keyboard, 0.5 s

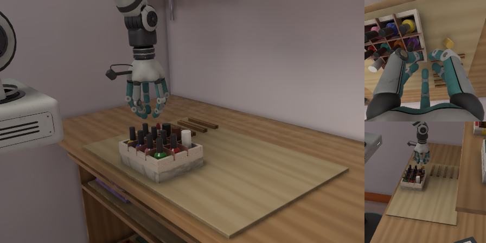R -108 280 1005, 1 100 -1, 44 0 90, 32, tips 0 -24 147, 23 -8 147, 15 19 146, -14 19 146, -23 -7 147. Base. Camera 1270, -1 30 95, 100 5 0

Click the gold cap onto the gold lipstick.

> a48 f47 w55 q2
